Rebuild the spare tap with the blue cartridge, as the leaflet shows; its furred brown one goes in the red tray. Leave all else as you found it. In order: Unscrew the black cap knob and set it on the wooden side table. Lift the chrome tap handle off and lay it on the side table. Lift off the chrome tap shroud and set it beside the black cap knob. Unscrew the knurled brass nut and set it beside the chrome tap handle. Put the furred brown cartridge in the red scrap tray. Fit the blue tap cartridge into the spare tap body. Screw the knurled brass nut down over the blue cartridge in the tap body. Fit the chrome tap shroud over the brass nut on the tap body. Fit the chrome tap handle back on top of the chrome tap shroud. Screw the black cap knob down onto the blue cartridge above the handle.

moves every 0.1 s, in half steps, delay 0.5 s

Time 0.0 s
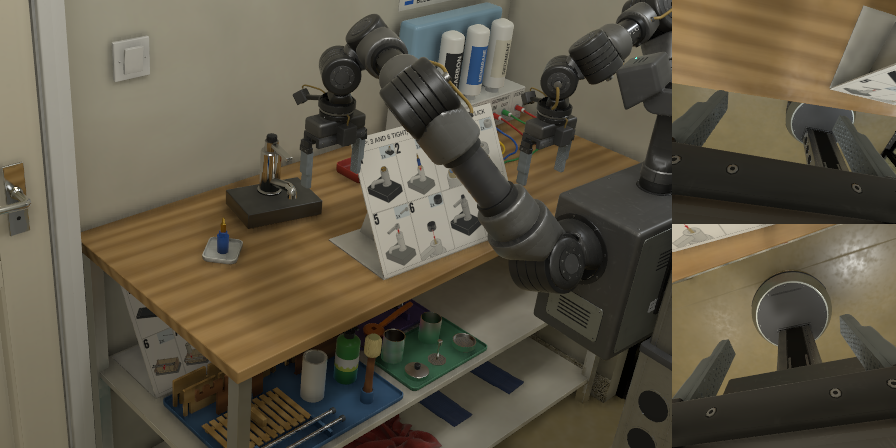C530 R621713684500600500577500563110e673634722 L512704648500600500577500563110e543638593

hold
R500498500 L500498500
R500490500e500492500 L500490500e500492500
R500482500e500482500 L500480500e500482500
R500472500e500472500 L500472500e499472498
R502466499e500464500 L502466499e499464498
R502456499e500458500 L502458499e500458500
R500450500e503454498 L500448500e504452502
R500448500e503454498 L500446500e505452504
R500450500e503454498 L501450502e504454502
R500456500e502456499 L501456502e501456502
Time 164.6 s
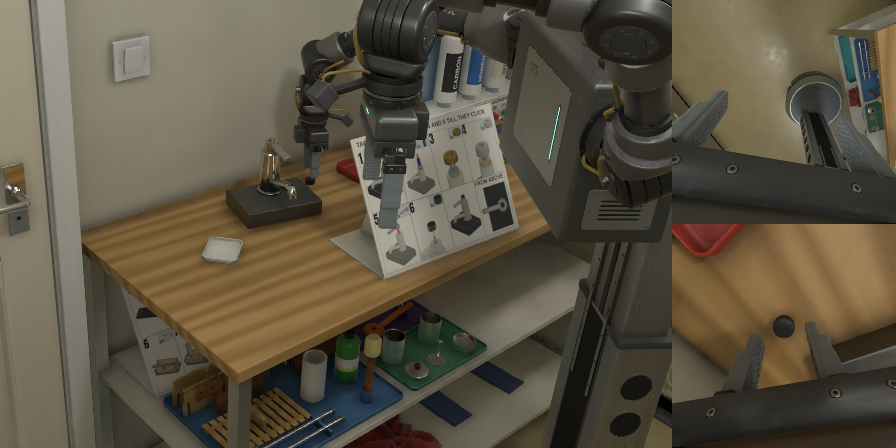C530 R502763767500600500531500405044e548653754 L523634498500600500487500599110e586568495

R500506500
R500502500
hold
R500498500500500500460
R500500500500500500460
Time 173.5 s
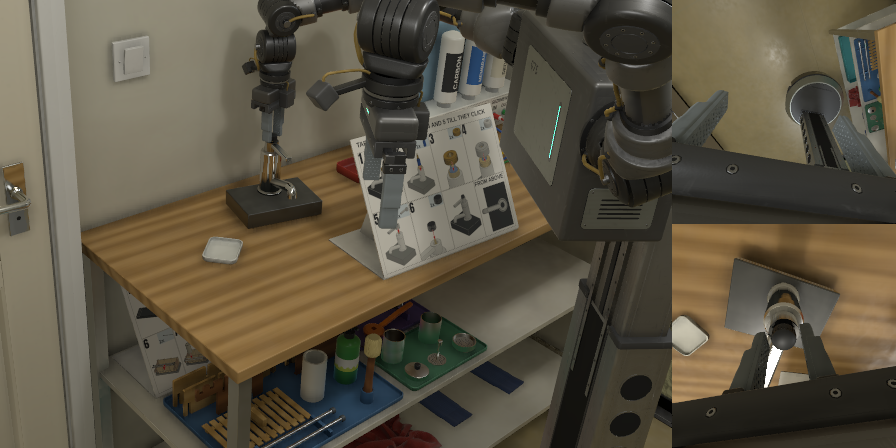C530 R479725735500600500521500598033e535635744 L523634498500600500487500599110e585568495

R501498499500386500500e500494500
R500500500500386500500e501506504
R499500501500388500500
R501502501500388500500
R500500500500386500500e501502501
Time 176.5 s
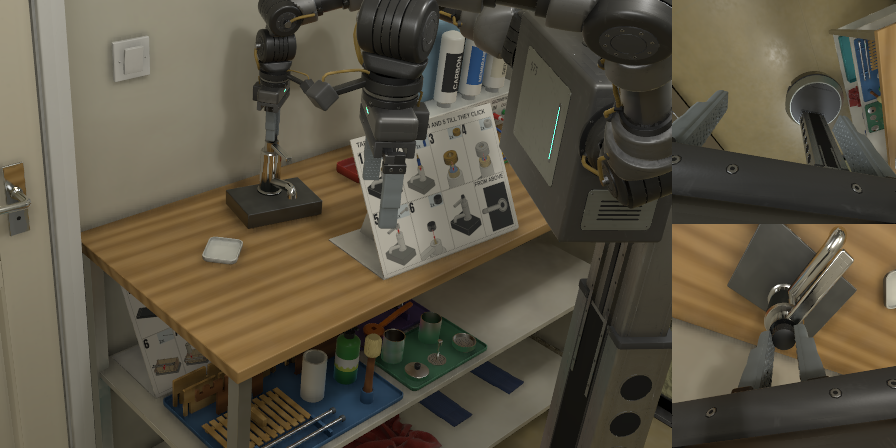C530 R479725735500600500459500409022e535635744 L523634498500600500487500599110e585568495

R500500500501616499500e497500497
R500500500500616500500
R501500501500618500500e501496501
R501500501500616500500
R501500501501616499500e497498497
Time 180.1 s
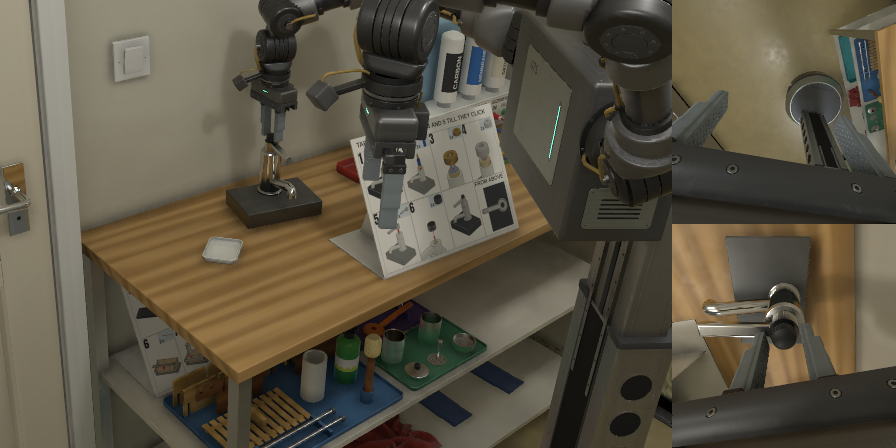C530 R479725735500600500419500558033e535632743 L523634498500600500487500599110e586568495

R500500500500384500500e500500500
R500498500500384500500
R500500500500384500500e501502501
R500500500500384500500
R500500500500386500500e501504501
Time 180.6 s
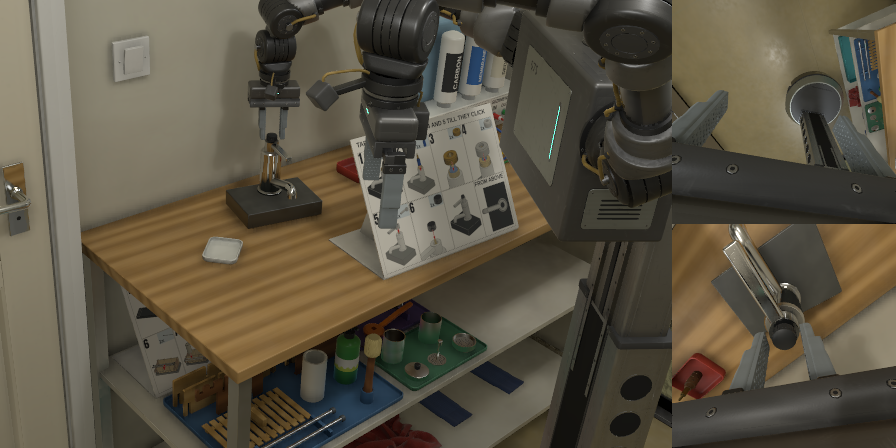C530 R479725735500600500409500459033e535631743 L523634498500600500487500599110e586568495

R500498500499384501500
R503500500500392500500e501504501
R500500500500432500500
R500500500500472500500
hold
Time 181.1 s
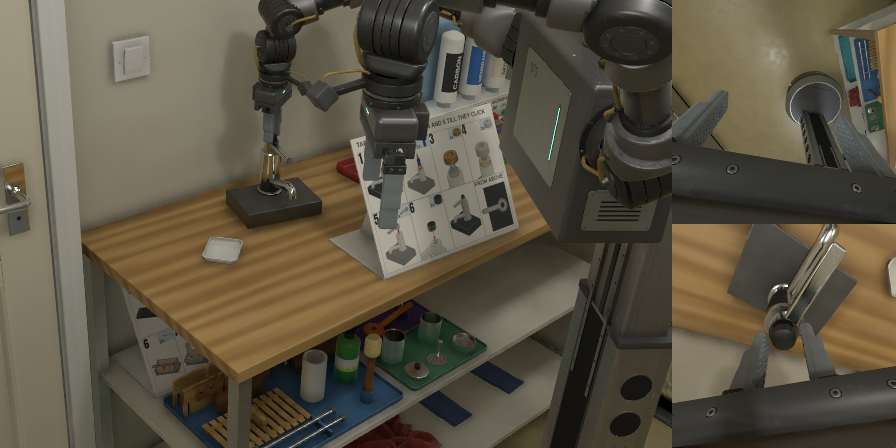C530 R479725736500600500489500401033e535631742 L523634498500600500487500599110e586569496

R500500500500500500467
hold
hold
hold
R500500500500508500500
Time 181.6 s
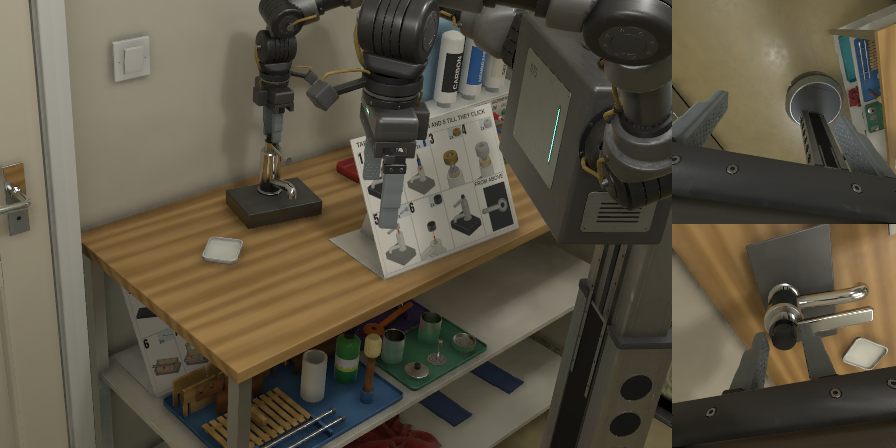C530 R479725735500600500549500413033e535631743 L523634498500600500487500599110e586569496

R500500500500546500500
R500500500500588500500
R500500500500612500500
R500500500500616500500
R500500500500618500500
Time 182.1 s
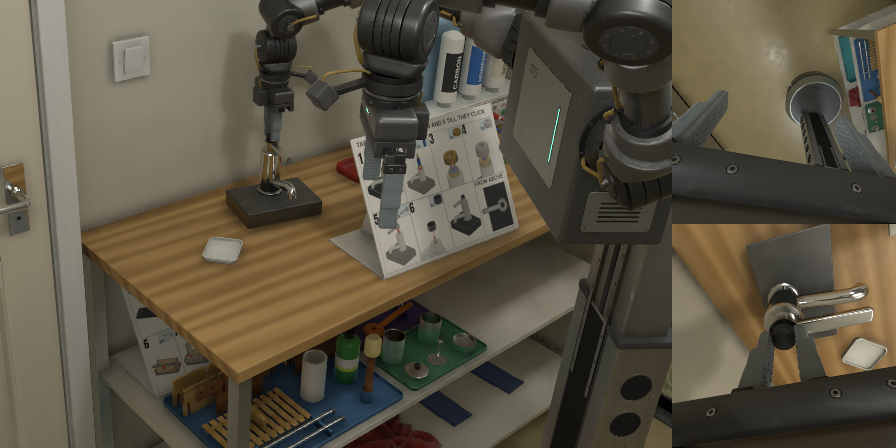C530 R479725735500600500549500413022e535631743 L523634498500600500487500599110e586569496

R500500500500614500500e500506500
R500500500500614500500
R500500500500616500500e500498500
R500500500500616500500
R500500500500618500500e500492500
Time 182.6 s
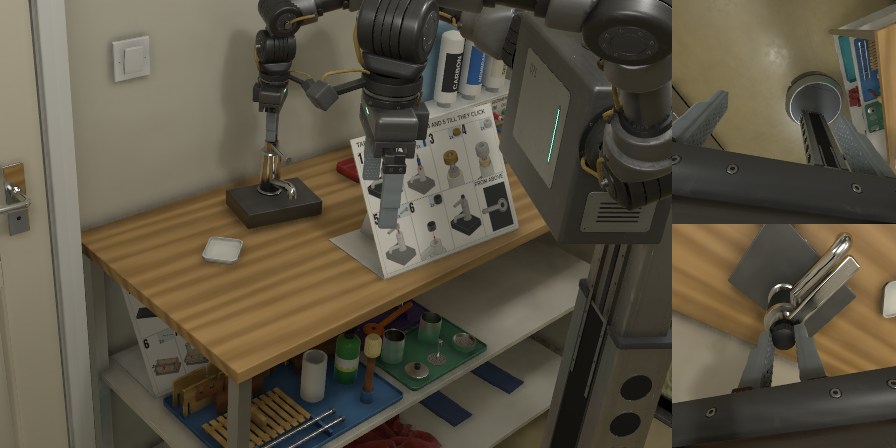C530 R479725735500600500468500405022e535636744 L523634498500600500487500599110e586569496

R500500500500618500500
R500500500501616499500e497500500
R500500500500616500500e501500501
R500500500500616500500
R500500500501618499500e497498500
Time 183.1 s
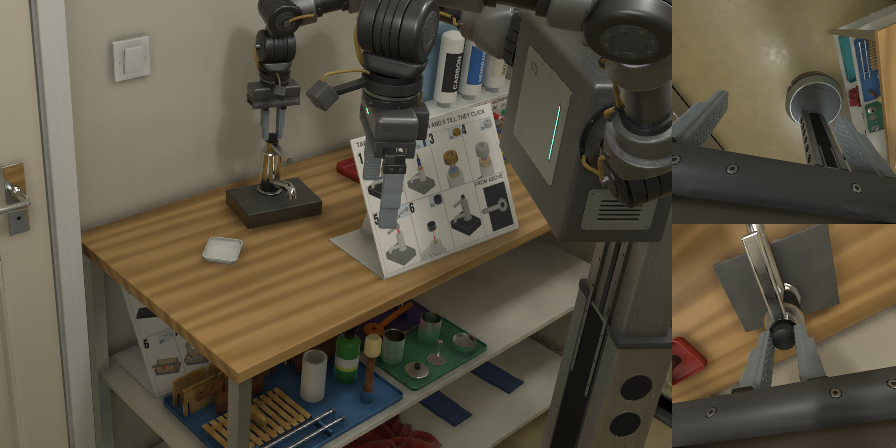C530 R479725735500600500402500479022e536636744 L523634498500600500487500599110e586568495

R500500500500618500500
R500500500500618500500e500494500
R500500500500616500500
R501500499500616500500e501496501
R501500499500616500500
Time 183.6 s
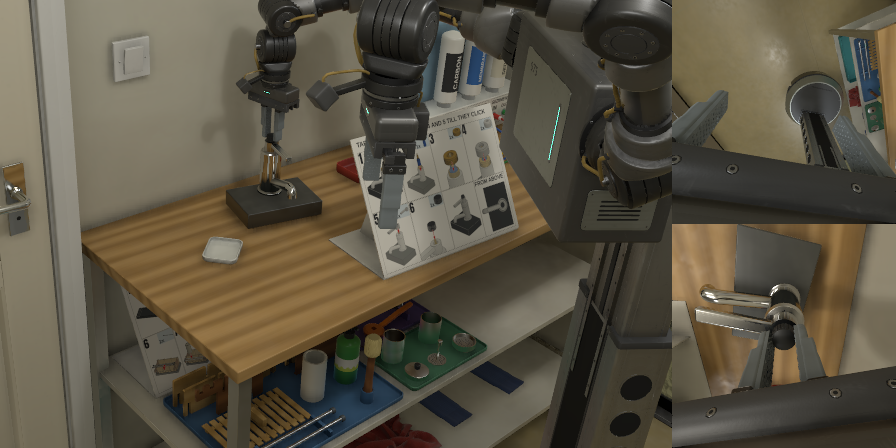C530 R479725735500600500432500574022e535636744 L523634498500600500487500599110e586568496

R501500499500618500500e501502501
R501500499500610500500
R501500499500568500500
R501500499500528500500
hold
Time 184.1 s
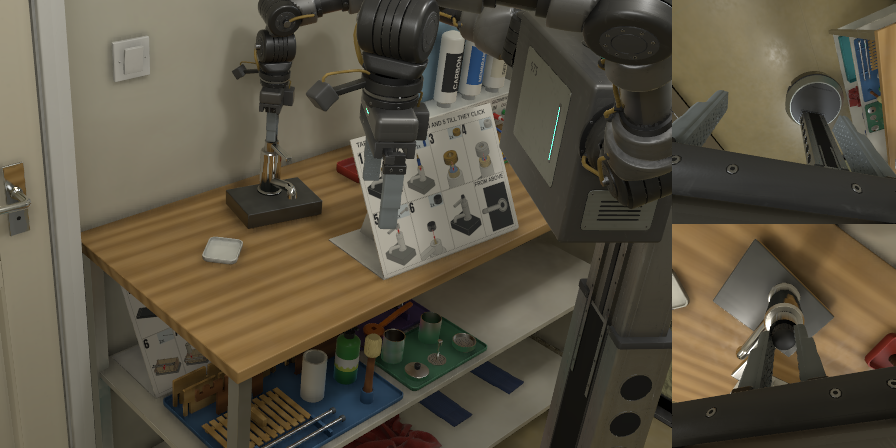C530 R479725735500600500530500596022e536636744 L523634498500600500487500599110e586568495

hold
R501500499500500500511
hold
hold
hold
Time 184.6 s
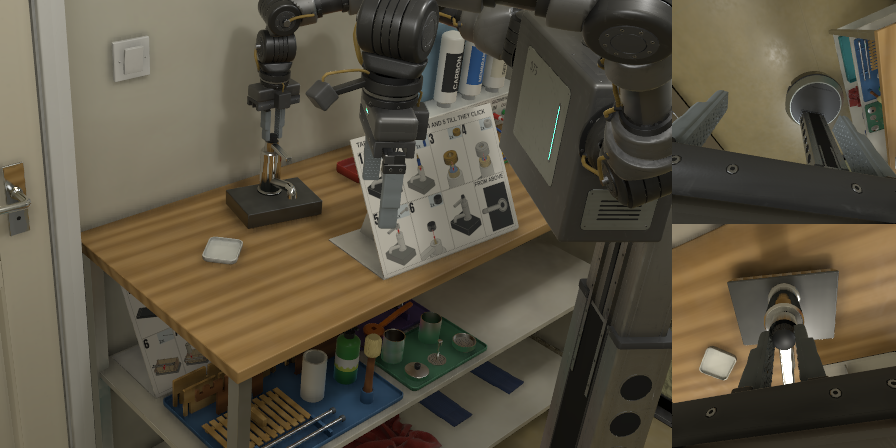C530 R479725735500600500581500559022e536637744 L523634498500600500487500599110e586568495

R500498503500492500500
R500500503500454500500
R500500500500414500500
R500500497500392500500
R501498499500388500500e497480494
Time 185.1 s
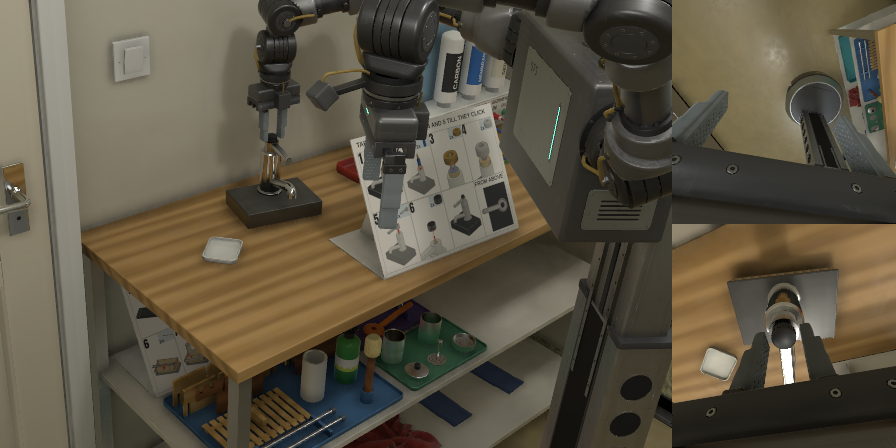C530 R479725735500600500581500559033e536637744 L523634498500600500487500599110e586568495

R500498500500388500500
R500498500500388500500
R500500500500388500500
R500500500500388500500
R500500500500388500500
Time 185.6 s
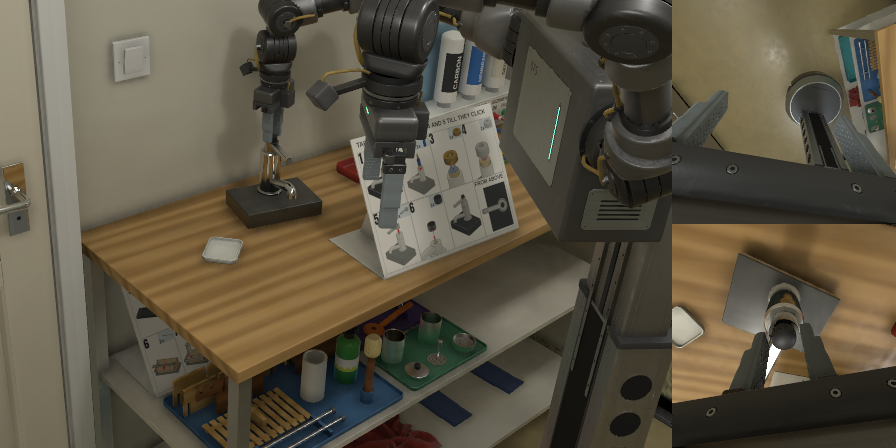C530 R479725735500600500523500597033e536635744 L523634498500600500487500599110e586568496

R500500500500386500500
R500500500500390500500e497496497
R500500500500390500500
R500500500500388500500e501504504
R500500500501388501500
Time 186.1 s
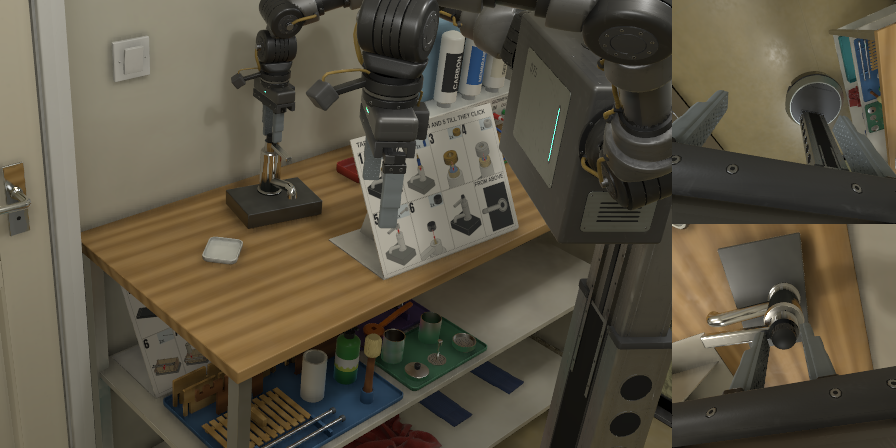C530 R479725735500600500429500571033e535632743 L523634498500600500487500599110e586569496

R501500501500388500500e500502500
R501500499500388500500
R500498500500388500500e501502501
R500498500500388500500
R501500501500388500500e500504500
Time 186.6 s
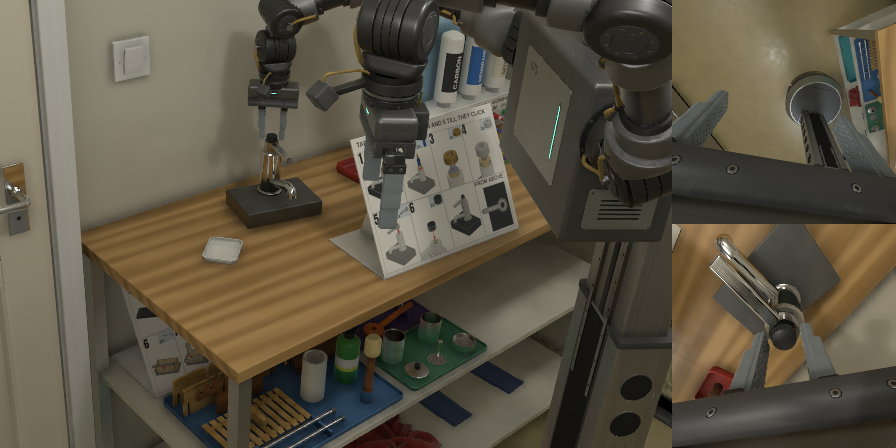C530 R479725735500600500402500478033e535631743 L523634498500600500487500599110e585568495

R499500499500388500500
R500500500500386500500e500502500
R500498500500388500500
R500500500500388500500e501500501
R500500500500388500500
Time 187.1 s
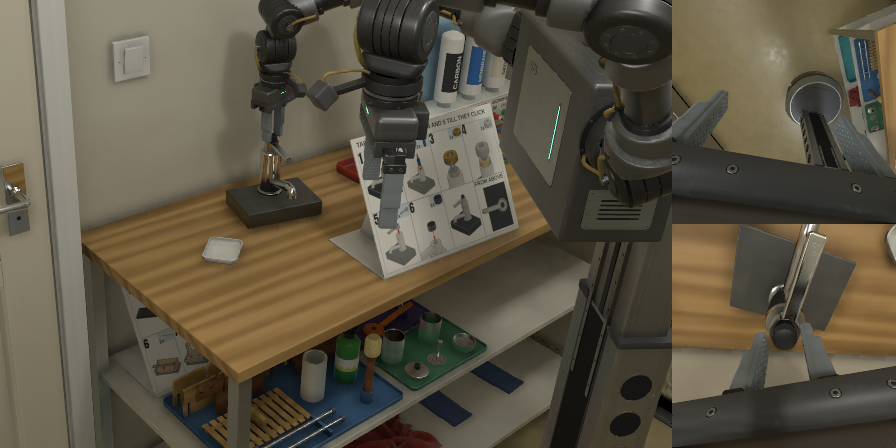C530 R479725735500600500465500406033e535631742 L523634498500600500487500599110e586568495

R500500500499390499500e501506504
R500498500499396499500
R501500501500432500500
R501502499500472500500
R501500499
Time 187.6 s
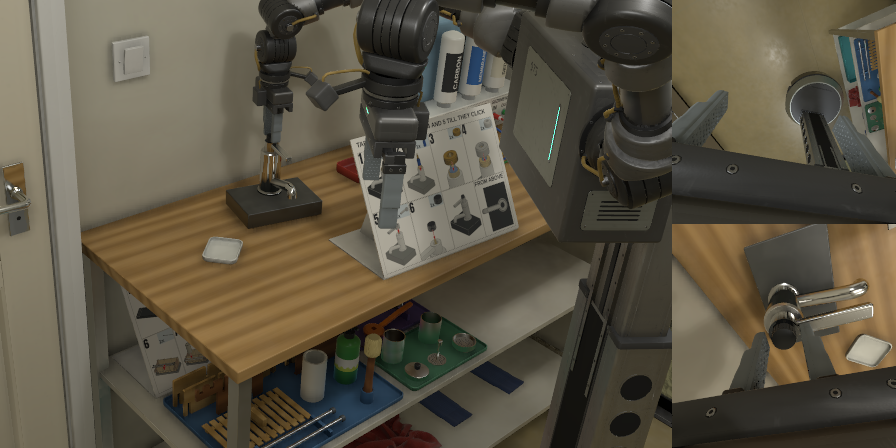C530 R479725735500600501562500421033e535631742 L523634498500600500487500599110e586568496

R500500500500500500467
hold
hold
hold
hold
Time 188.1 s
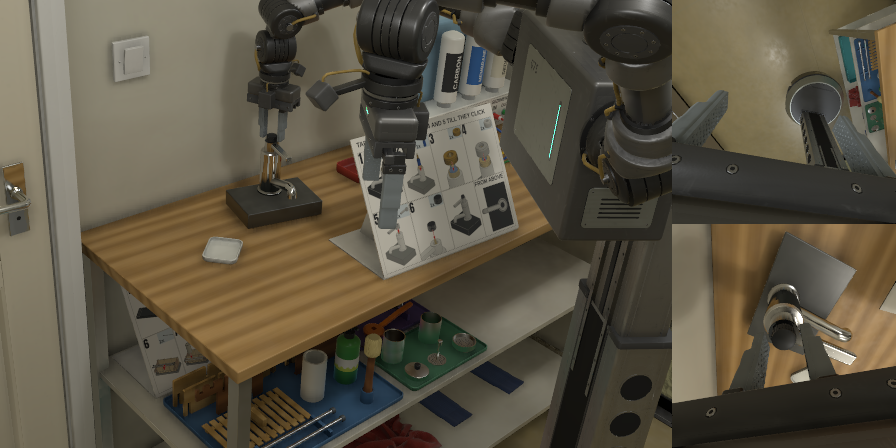C530 R479725735500600500592500461033e534631742 L523634498500600500487500599110e586568495

hold
hold
hold
R501500499500546500500
R501500499500592500500
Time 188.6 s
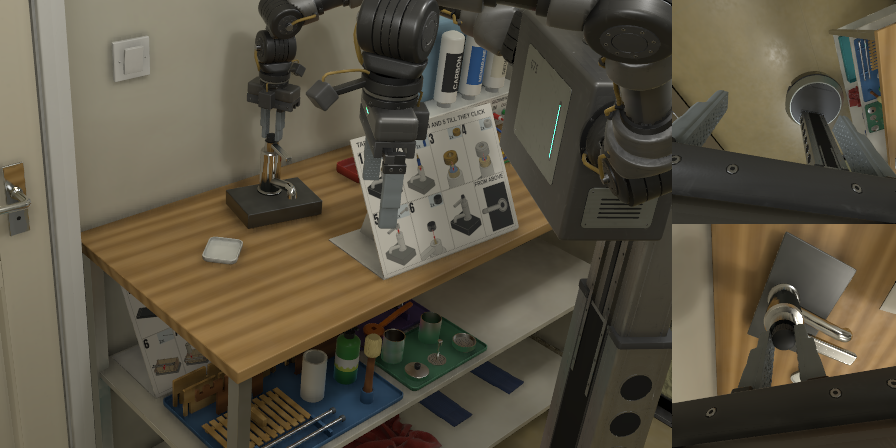C530 R479725735500600500592500460022e534631742 L523634498500600500487500599110e586568495

R501500499500612500500
R500500500500614500500
R500500500500616500500
R500500500501614501500
R500500500500614500500e501502501
R500500500500614500500
R500500500501616501500e501496501
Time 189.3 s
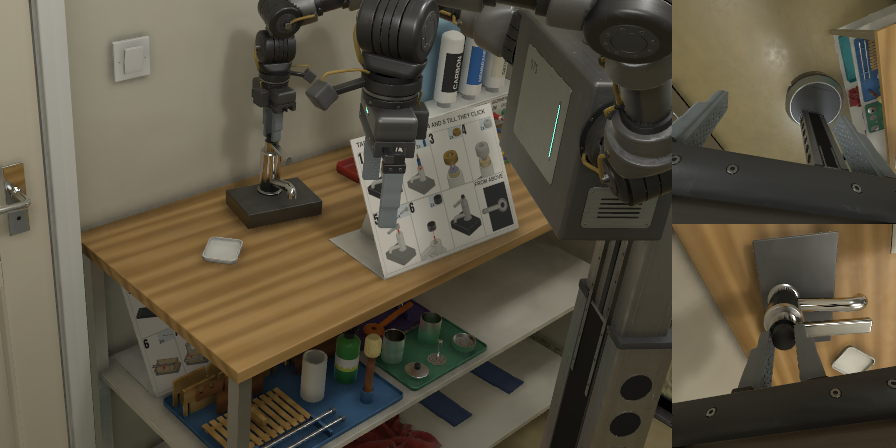C530 R479725735500600500543500410022e535634743 L523634498500600500487500599110e586568495

R500500500500616500500
R500500500500614500500e500496500
R500500500500614500500
R500500500500614500500e501502501
R500500500500616500500e500498500
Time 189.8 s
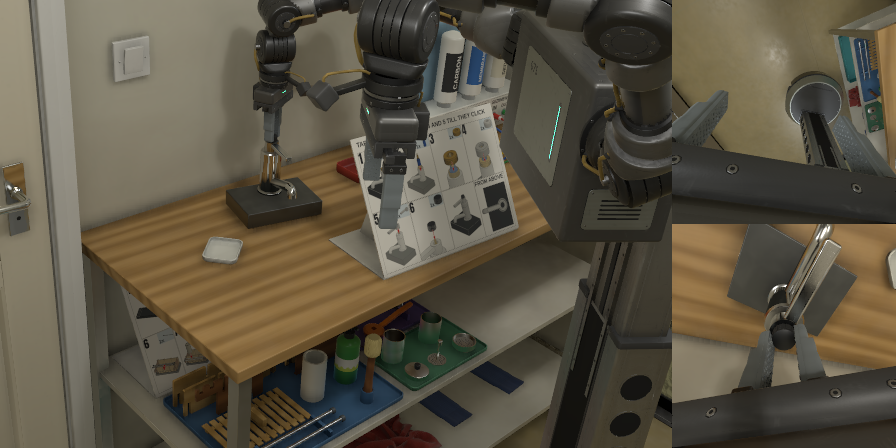C530 R479725735500600500444500417022e536636744 L523634498500600500487500599110e586568495

R500500500500614500500
R500500500500614500500e500498500
R500500500500614500500
R500500500500614500500e500496500
R501500501500614500500
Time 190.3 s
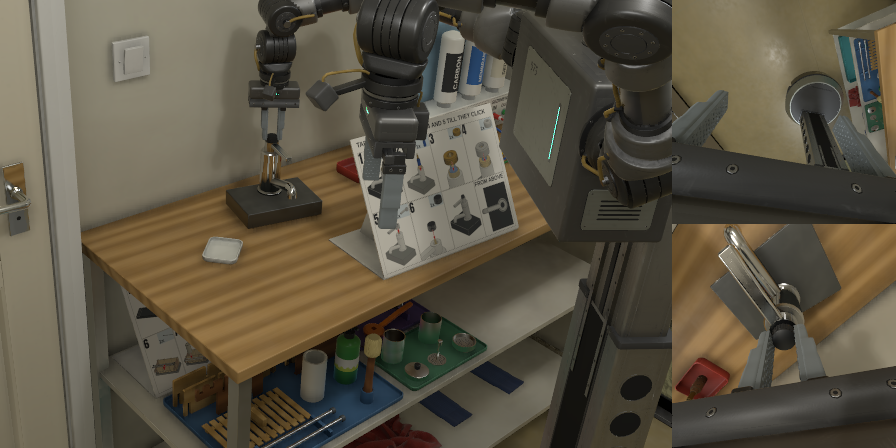C530 R479725735500600500400500505022e535636744 L523634498500600500487500599110e586568495

R501500501500614500500e501496499
R503500500500604500500
R501500499500590500500e500498500
R500500500500576500500
R500500500500562500500
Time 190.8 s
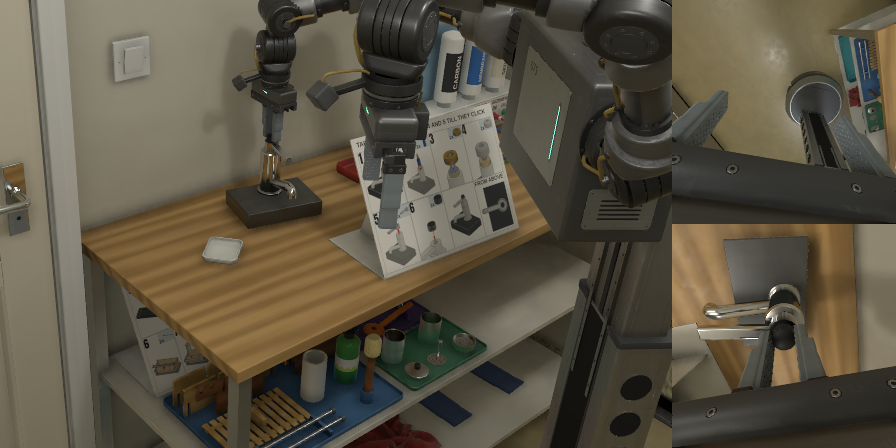C530 R479725735500600500452500588022e536636744 L523634498500600500487500599110e586568495

R500500500500538500500
R500500500500516500500
hold
hold
R500500500500502500522
